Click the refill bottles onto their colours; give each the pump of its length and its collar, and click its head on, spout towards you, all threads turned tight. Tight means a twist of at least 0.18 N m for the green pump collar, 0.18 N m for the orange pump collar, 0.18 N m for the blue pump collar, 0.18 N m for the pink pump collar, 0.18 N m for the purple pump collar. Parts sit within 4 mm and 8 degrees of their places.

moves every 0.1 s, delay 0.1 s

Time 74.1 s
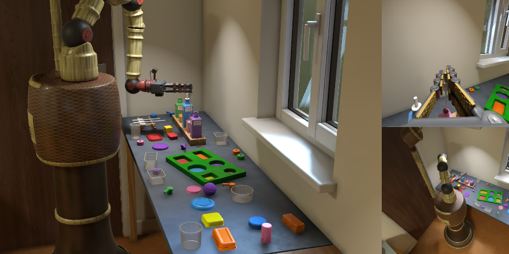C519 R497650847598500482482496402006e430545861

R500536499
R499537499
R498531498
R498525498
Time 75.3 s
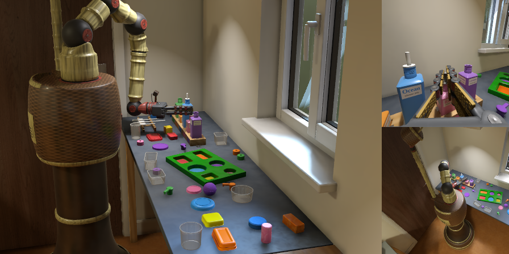C519 R497677847598499482482497402006e433574865

hold
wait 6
R499498498500500500515
hold
hold
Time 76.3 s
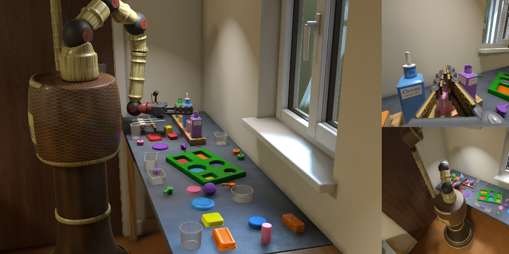C519 R497677847598499482482496402006e433574865

hold
hold
hold
hold
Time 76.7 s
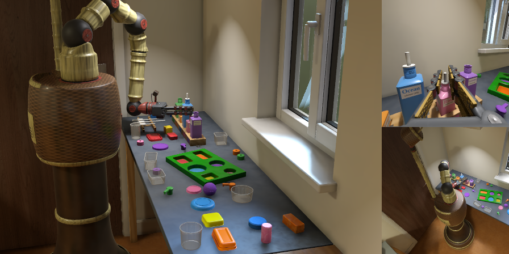C519 R497677847598499482482496402021e433574865

hold
R499484499501500501500
R495471501503501501500
R480472512511506504503
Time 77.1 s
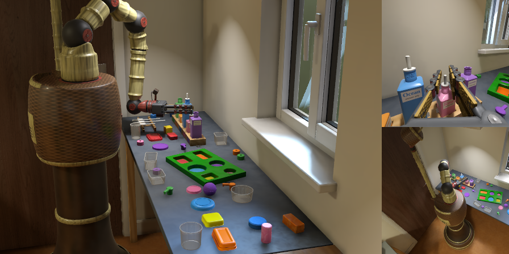C519 R497673847598500482482497402021e433572865

R463484523522513507500
R453496532532521509500
R450508533538526511500
R453513531541529512500
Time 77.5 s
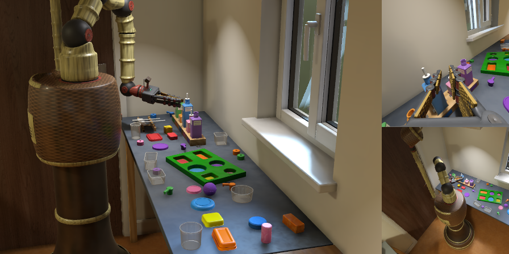C519 R481669856591520465460527412023e417553871

R457513528541531512500
R459512527540532512500
R459511527539533512500
R459510528537535512500
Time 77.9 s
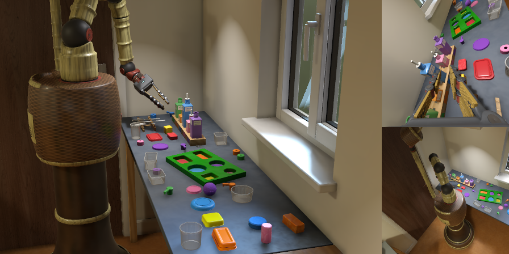C519 R463675868565559452424554464024e408537871

R459510529536536512500
R458510529534538512500
R458510529533540512500
R457510531531541511500
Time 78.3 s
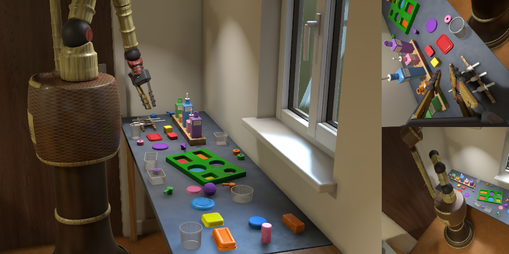C519 R445680880529589464416542534024e409524864

R456511532529542510500
R456517531526544508500
R460524528522542507500
R473528519514529505500
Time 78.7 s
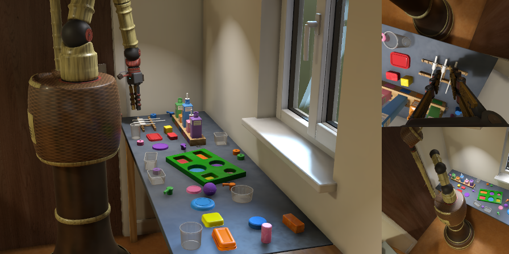C519 R426687893504600492452509587024e409520860

R487528509506514503500
R496518503502505502500
R499506500
hold
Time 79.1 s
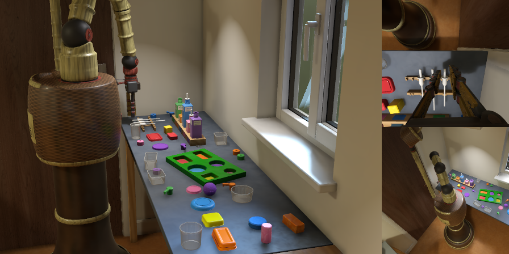C519 R421696897500600500470500595024e409528864

hold
hold
hold
R500507499500501500500
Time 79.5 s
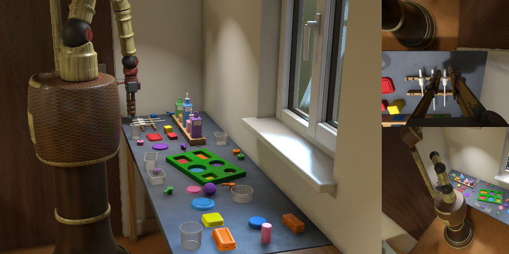C519 R421696897500600500470500595024e409528864

R501514498
R501518497
R501515498500501499476
R500509498
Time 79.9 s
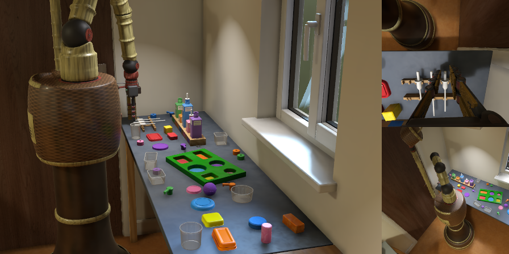C519 R421703896500600500471500596024e410533866

hold
R499498499
hold
hold
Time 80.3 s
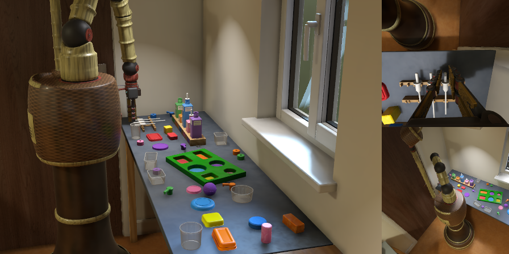C519 R421704896500600500471500596016e410535867

hold
hold
hold
hold
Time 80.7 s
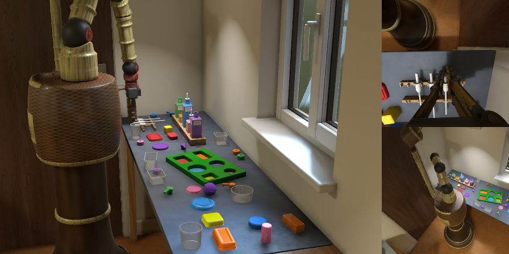C519 R421704896500600500472500596006e410535867

hold
hold
R500480499
R502462499500502501500
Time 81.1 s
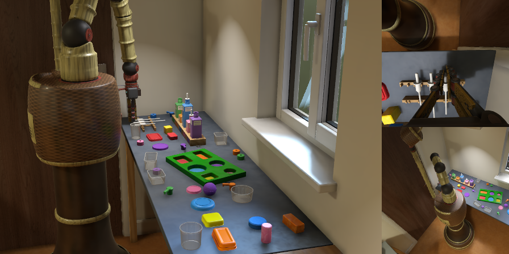C519 R421704896500600500472500596006e410535867

R508451500500512505500
R514453498499524510500
R520458500500532516500
R524465502501534520500
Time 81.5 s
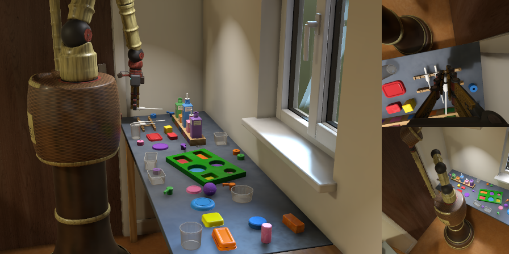C519 R426685896491600501495499600006e413521859

R526470503505533523500
R526472503508532524500
R526474503511532524500
R526474502513532524500
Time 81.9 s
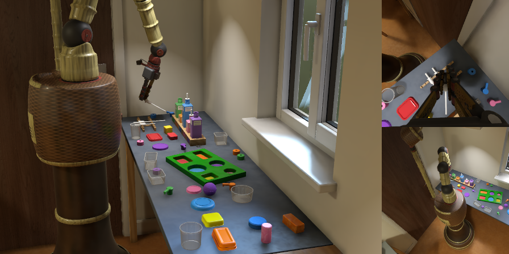C519 R437673898463591518542499591006e428518847

R527475503516531523500
R528475503518530522500
R528475503520530520500
R529474503521531518500
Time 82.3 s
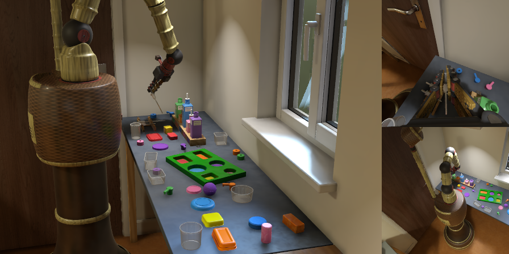C519 R448663900452568556577502563006e442522834

R531473503523532516500
R532472503523532513500
R535471502524533508500
R537470502523534503500
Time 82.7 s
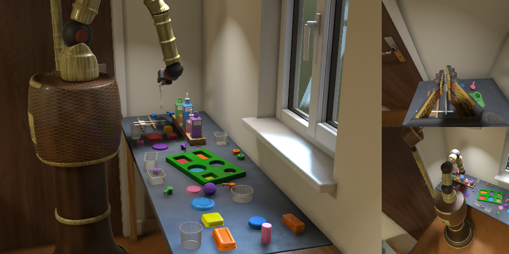C519 R461652903475536590597508524006e448528824

R539469502522535497500
R539469501519534492500
R533478499514527490500
R525488499509519491500
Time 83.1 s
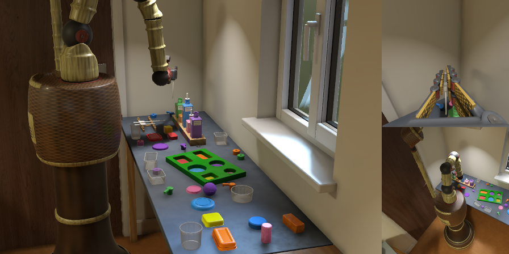C519 R478640904521508597598501478006e444532824

R514496499505511495500
R505498498
hold
hold
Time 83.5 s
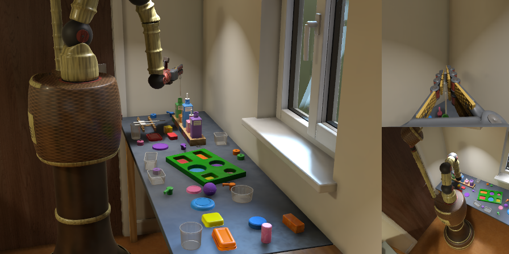C519 R483639904534501594594497466006e442536827

hold
hold
R500508504497500501500
R500518508495500502500
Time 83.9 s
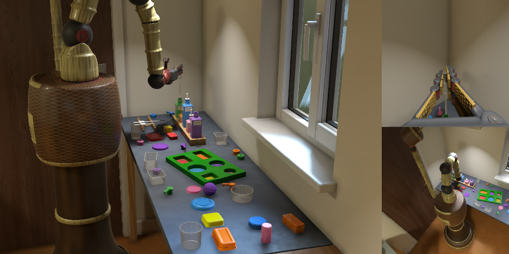C519 R483639904534501594594497466006e442536827

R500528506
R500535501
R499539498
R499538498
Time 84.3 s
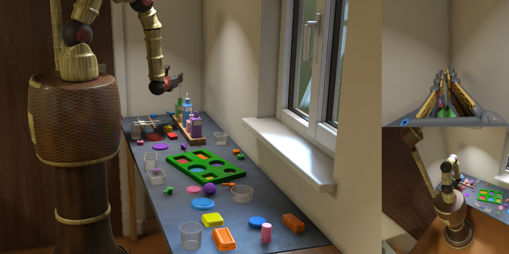C519 R483653907534505594594497466006e444544831

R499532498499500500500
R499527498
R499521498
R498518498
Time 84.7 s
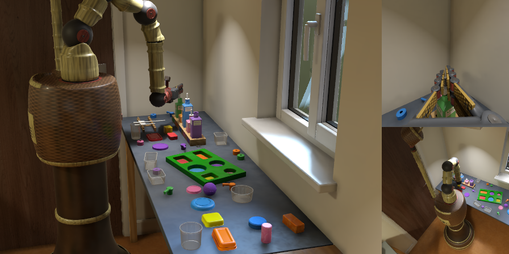C519 R484666907534505594594496466002e448558833

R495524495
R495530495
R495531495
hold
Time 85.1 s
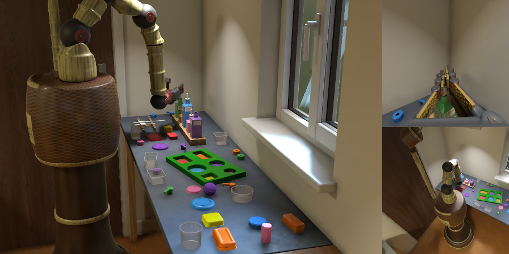C519 R484666908534502594594495466002e449563834

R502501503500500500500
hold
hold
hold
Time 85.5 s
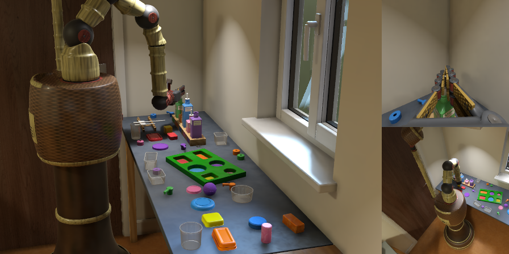C519 R486668910534503594594496466000e449563834

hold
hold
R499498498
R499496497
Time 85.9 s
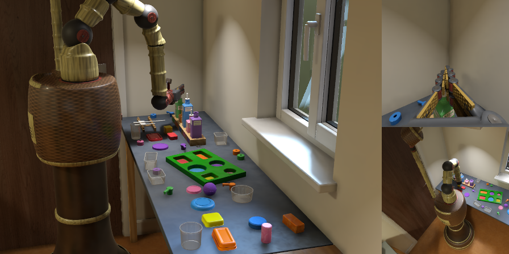C519 R486667909534501594594496466000e449563834

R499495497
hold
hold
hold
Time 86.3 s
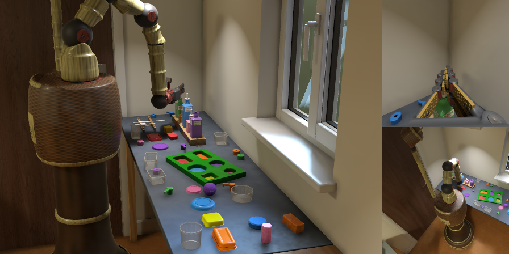C519 R486666909534502594594495466000e449561834

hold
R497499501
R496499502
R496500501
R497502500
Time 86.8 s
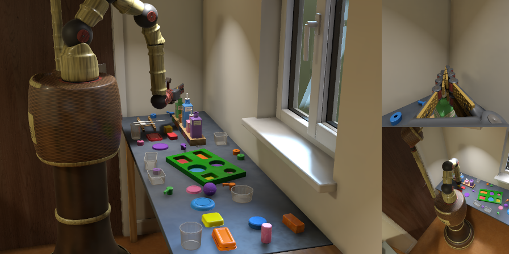C519 R485666910534502594594495466000e448562835

R497504499
R497505499
R497506498
R496507498
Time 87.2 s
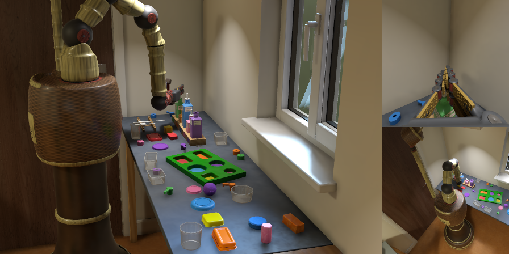C519 R485668910534501594594495466000e448563835

R499497499500500500500
hold
hold
hold
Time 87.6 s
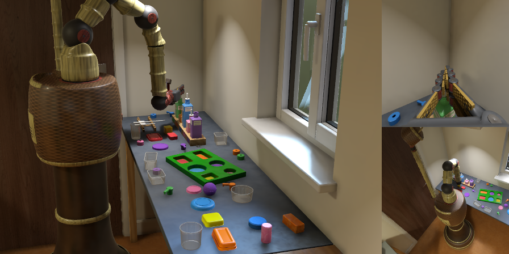C519 R485668910534501594594494466000e448563835

hold
hold
R499499499500500500515
hold
hold
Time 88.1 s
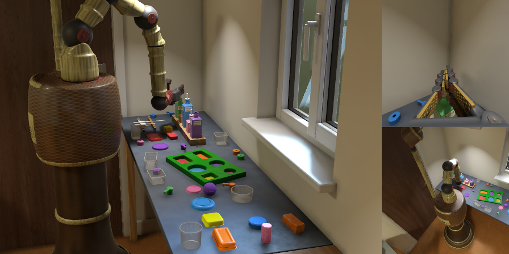C519 R485668910534501594594494466000e448564835

hold
hold
hold
hold
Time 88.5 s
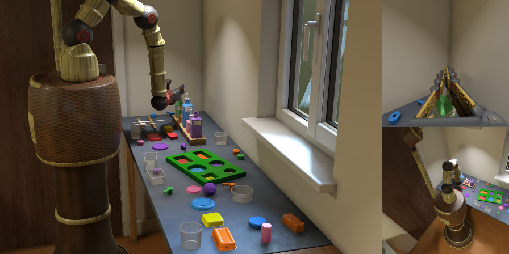C519 R485668910534501594594494466011e448564835

hold
hold
hold
hold
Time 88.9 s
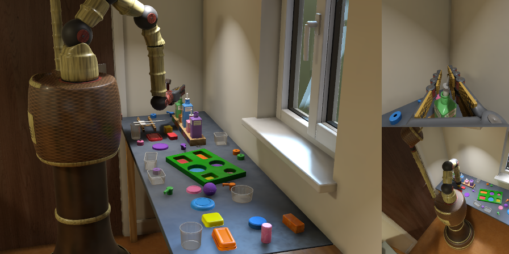C519 R485668910534501594594495466020e448564835

hold
R499497499
R497497500
R495497501
R494497501
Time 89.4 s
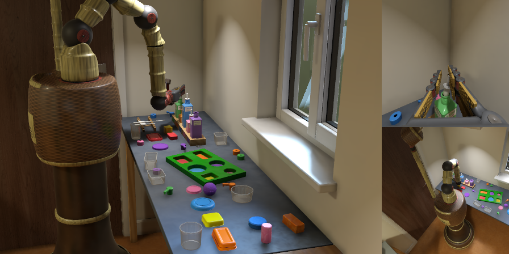C519 R484668910534501594594495466020e448563836

R495497500
hold
hold
hold
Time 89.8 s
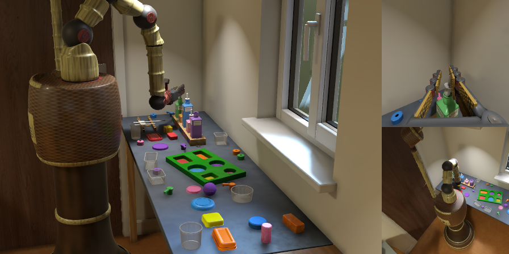C519 R483668911535502594594494465021e447563836

R499498498500500496500
R498498496498500492500
R498498497498500490500
R497498498498500491500
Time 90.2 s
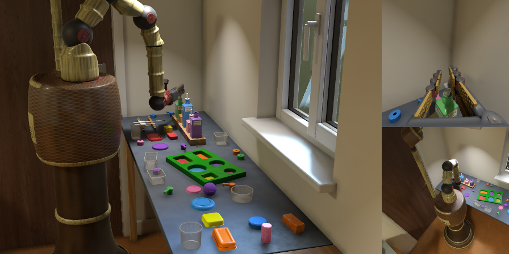C519 R483668910535501594593488466021e447564836

R497502499499500494500
R498503499
R499504499500500500500
R500504498
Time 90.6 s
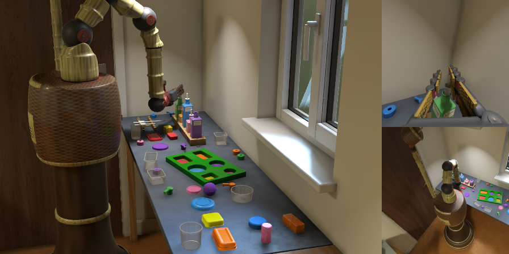C519 R482669910534499594592479466021e447566836

R500504498
R499504498
R499504498
R499504498
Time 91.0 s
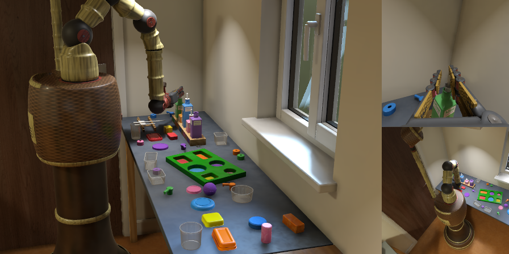C519 R482671910534499594592479466021e447568836

R500504498
R500504498
R499502498
hold
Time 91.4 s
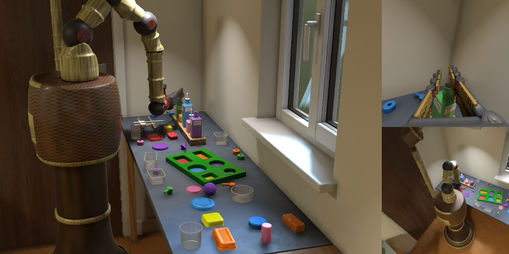C519 R482674911534499594592479466021e447571837

hold
R500499498500500500507
R502499497
R503499497
R504499496
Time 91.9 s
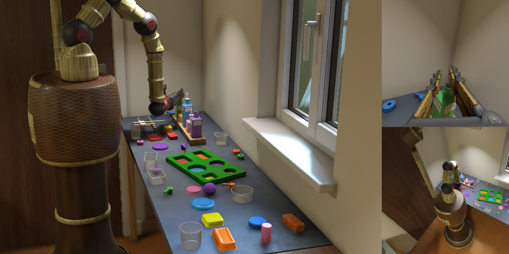C519 R482674910534499594592479466021e448571837

R505499496
R507499495
R506500494
hold
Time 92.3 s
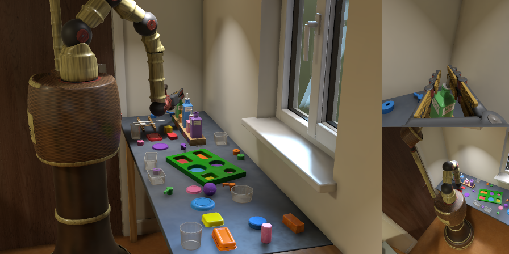C519 R483673911534498594592479467025e448571836

hold
hold
R502501495499501500515
R503501496
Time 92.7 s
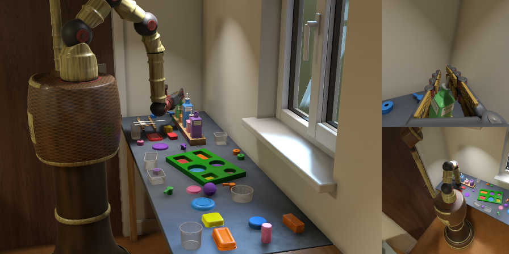C519 R484673911534498594592479466025e449571836

R503501496
R503501497
R504501497
R506501497
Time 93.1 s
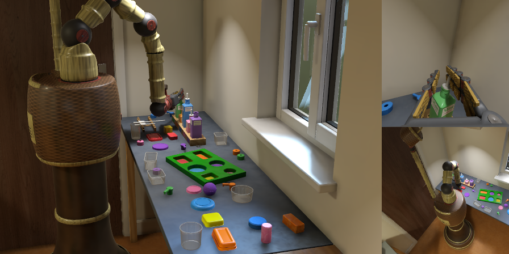C519 R483673911534498594592479466037e448572836

R507501497
R506501497
R505501497
hold
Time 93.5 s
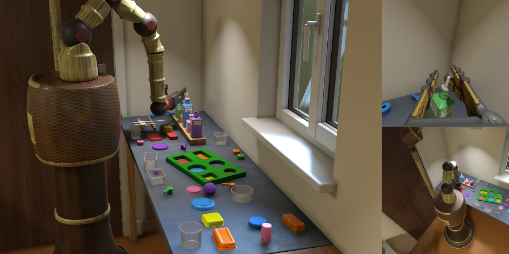C519 R485673912535498594591478465037e448572837

hold
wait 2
R503503496
R503504496
R503505496
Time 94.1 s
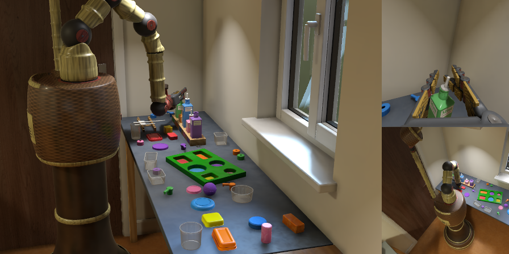C519 R485673912535498594591479465037e448572837

R503506496
R503507496
R503508496
R503509496
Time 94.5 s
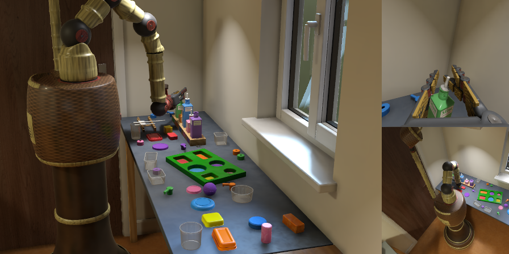C519 R485673912535498594591478465037e448572837

R502510496
hold
hold
R502505496499499503500
R502502496500499506500
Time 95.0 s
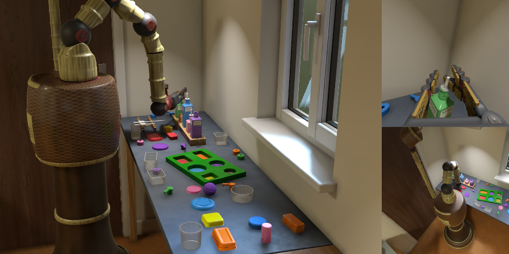C519 R485673912535498594591478465037e448572837

R502501496503499508500
R502500496504500511500
R502500496504500512500
R501500496504499512500
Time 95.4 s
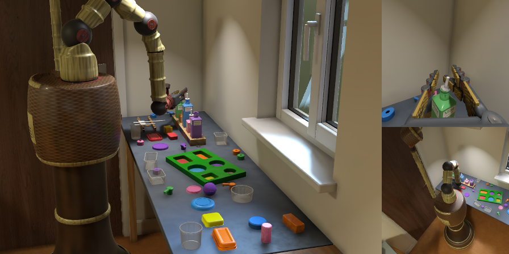C519 R485673912535499594593490465037e449571837

R501501496504499511500
R501501496504499511500
R501501496504500511500
R501501496503500511500
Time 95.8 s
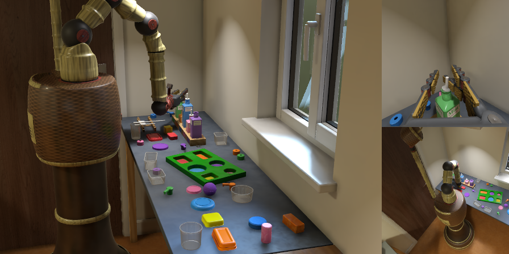C519 R486673912535498594594505465037e449571837

R500501496503500510500
R499501496503500508500
R499499497503500507500
R499499498503500507500
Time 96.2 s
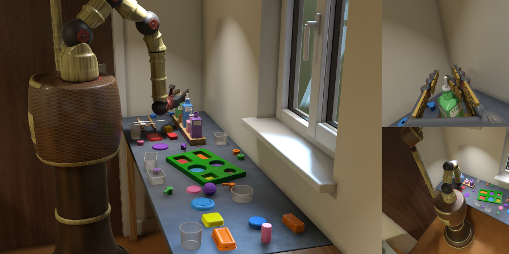C519 R486673911535499594592518466038e450570837

hold
hold
hold
R499497499498500497500
